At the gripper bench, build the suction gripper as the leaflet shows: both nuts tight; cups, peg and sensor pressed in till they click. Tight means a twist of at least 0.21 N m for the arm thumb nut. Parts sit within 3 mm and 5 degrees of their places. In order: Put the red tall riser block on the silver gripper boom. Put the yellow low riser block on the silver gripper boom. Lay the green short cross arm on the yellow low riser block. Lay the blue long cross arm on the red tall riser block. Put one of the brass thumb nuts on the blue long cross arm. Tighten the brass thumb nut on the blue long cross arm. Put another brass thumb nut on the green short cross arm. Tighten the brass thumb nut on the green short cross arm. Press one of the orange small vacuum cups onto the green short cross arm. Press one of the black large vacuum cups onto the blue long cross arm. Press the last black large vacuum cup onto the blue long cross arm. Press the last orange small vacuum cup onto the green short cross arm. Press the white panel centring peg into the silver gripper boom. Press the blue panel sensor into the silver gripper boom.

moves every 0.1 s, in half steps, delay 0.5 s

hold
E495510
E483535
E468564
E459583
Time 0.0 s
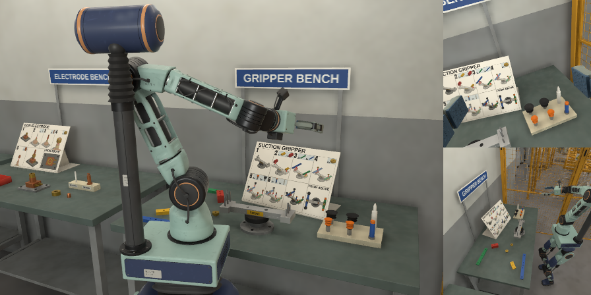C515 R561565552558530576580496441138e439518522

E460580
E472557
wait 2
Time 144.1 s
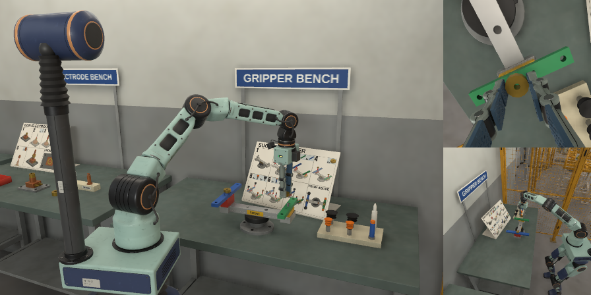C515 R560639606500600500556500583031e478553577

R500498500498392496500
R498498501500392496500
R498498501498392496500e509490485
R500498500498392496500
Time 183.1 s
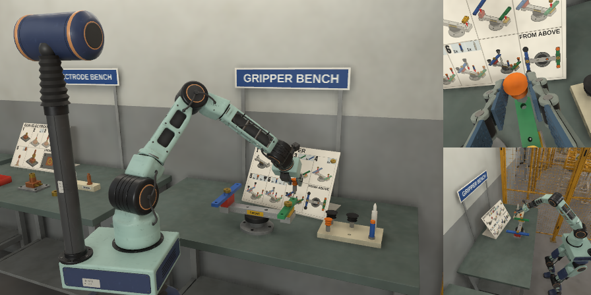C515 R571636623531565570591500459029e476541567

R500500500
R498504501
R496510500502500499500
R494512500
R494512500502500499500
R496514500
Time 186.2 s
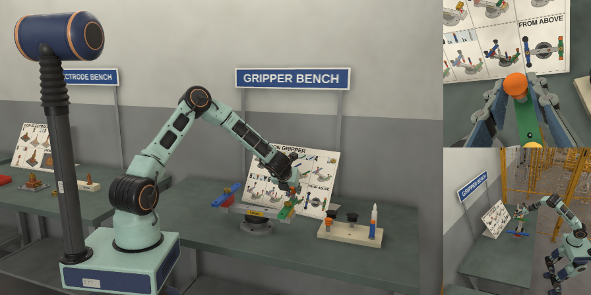C515 R570644623531564571591500460029e478545569

hold
hold
R500502500
hold
hold
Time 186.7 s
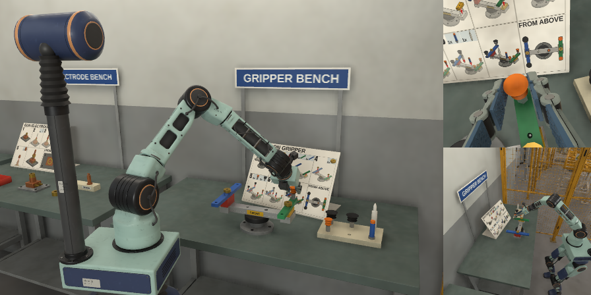C515 R570643623531564570591500460036e478544569

hold
R495486489
R489472474500500500520
R482462456
R479462442e479460470
R487476430e491472473
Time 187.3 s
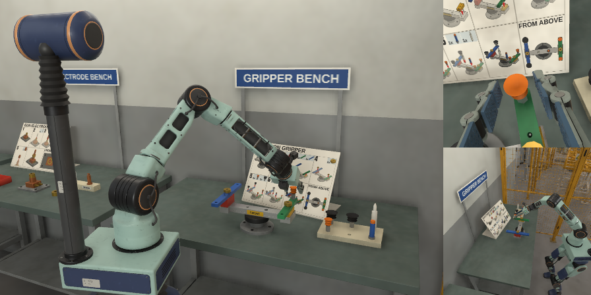C515 R570643623531564570591500460049e478544569

R500496426
R536508440
R569514463
R586530489
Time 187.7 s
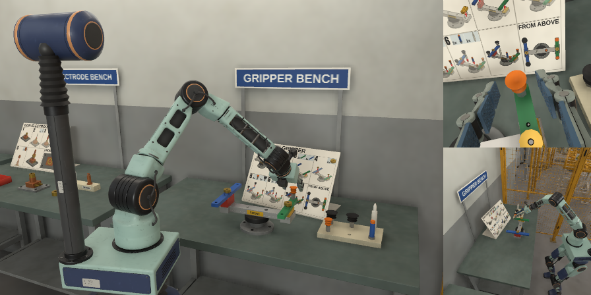C515 R568638618532564570591500459061e475539565

R591542506
R587552517e565578517
R583560523
R573558525
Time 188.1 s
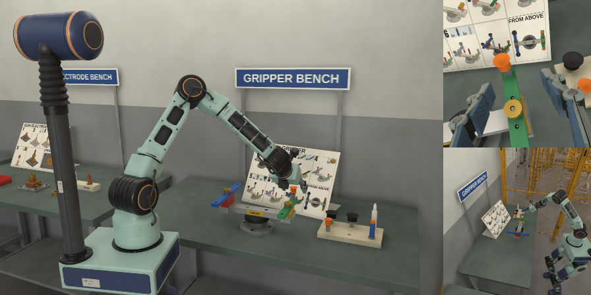C515 R569635603532563571591500459069e477536560

R560546519501504497500
R540530514
R525518509
hold
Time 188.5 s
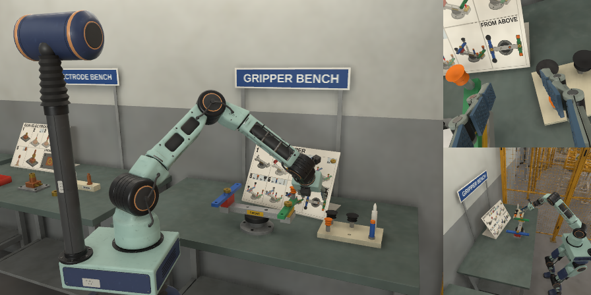C515 R587644603530564570592501460069e492550562

R503502501
hold
hold
R503508503
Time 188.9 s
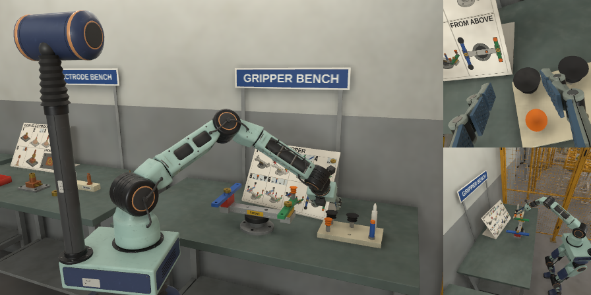C515 R600655607530565570591501460069e502564563

R507516506500500500490
R511528511
R515536516
R516540517
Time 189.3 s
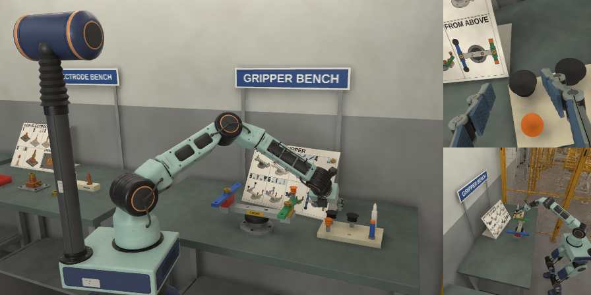C515 R602656607531564570591500459069e503566562

R512538519
R509530516e506534509
R505518511e501522508
R501508508
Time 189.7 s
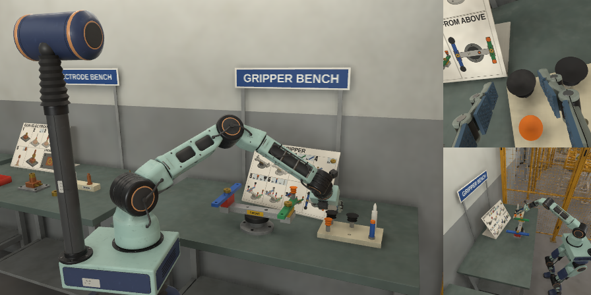C515 R603658608531564570591500459062e505569563

R501502502
hold
R500500500500500500480
R500500500
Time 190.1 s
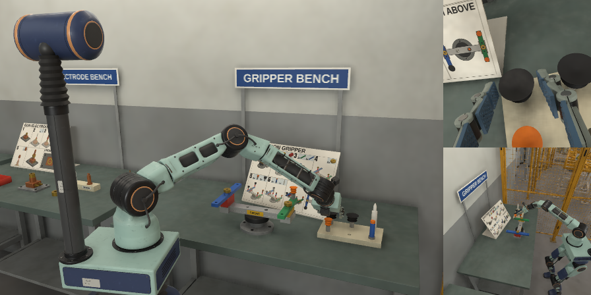C515 R606667612531564570591501459059e507577563

hold
hold
hold
R500502500500500500494
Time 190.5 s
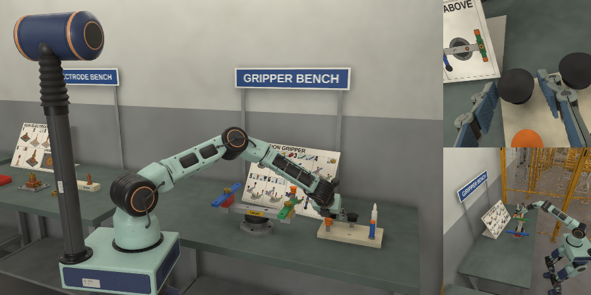C515 R606668613531564570591500459059e508578564

hold
hold
hold
R500486500500500500490
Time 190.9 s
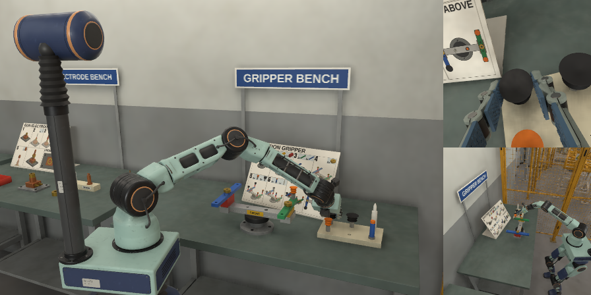C515 R606668613531564570591500459041e508578564

R500470500500500500490
R496448506
R489434515500498500504
R476424531500496500500
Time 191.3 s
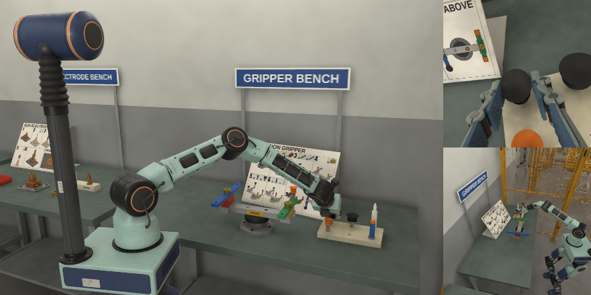C515 R606668613531564570591500459038e508578563

R465422547500496500500e459452521
R459422558500494500497e454456525
R452424563498492501500
R449428560500492500500
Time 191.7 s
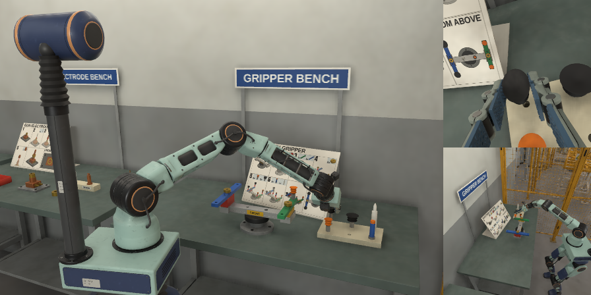C515 R605660614531564570591500459033e506574563

R458450545
R480480521
hold
hold
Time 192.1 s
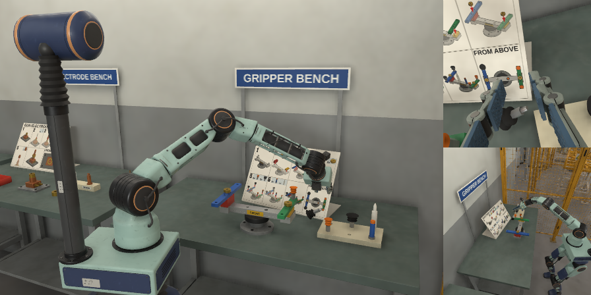C515 R598643625529564571593500463037e498564567

hold
R516506508500494500500
R533512517500488500500
R547520515500480500500
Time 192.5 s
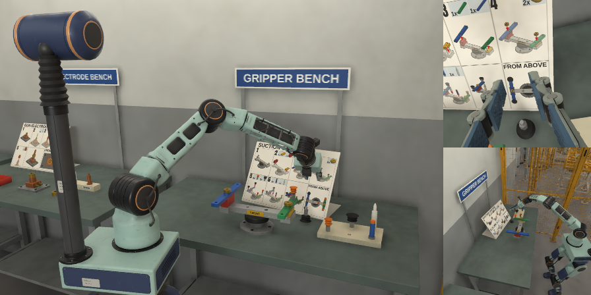C515 R591634633527564572594500465037e490556570

R543522504502472499500
R511538478502470499500
R475552454501470497500
R456558451501470497500
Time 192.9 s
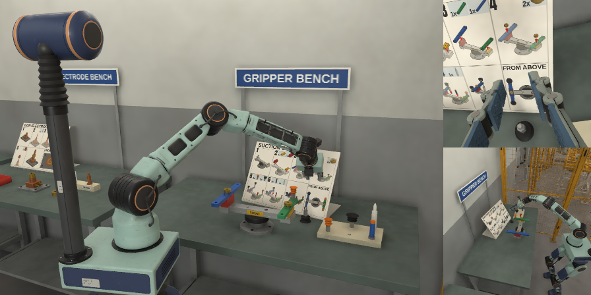C515 R593635634525564573595500468037e492558569

R456564455500472500500
R463560463500476500500
R469548472500480500500e513528495
R478532479500486500500
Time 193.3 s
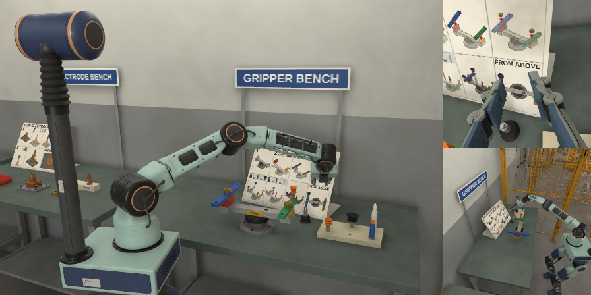C515 R598643631509565576599500488037e507574563

R487520488498490501500
R494508496
hold
hold
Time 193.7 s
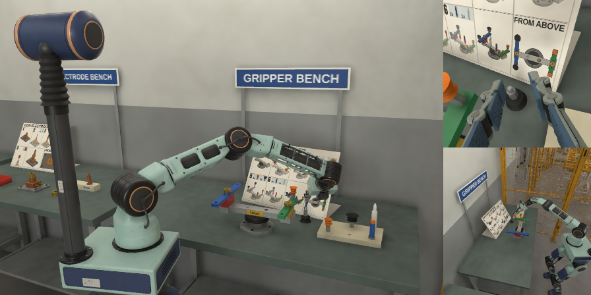C515 R589655623496564577600500506037e510577559

hold
hold
hold
R501500497
